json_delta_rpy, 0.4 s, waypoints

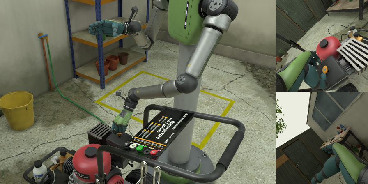R 511 -26 1132, 66 76 -1, 73 -63 25, 96, tips 15 -12 123, 21 106 124, 4 106 125, -13 107 122, -28 104 102. L 478 66 590, 0 0 -100, -91 -41 0, 22, tips 16 -21 106, 17 -73 107, 6 -44 74, -10 -40 66, -21 -39 59. Camera 908 1115 1544, -39 -76 -53, -89 45 2

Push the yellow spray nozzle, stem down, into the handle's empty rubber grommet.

{"right": {"position": {"x": -0.1, "y": 0.1, "z": 0.0}}, "left": {"position": {"x": 0.3, "y": 0.2, "z": -16.7}, "rotation": {"roll": 0.1, "pitch": 0.1, "yaw": 0.5}, "thumb": {"thumb_x": 0.1, "thumb_y": 0.2, "thumb_z": -0.3}, "index": {"index_x": 0.0, "index_y": -0.1, "index_z": 0.0}, "middle": {"middle_x": 0.0, "middle_y": 0.0, "middle_z": -0.7}, "ring": {"ring_x": 0.0, "ring_y": 0.0, "ring_z": 0.1}, "little": {"little_x": 0.3, "little_y": 0.0, "little_z": 0.0}}}
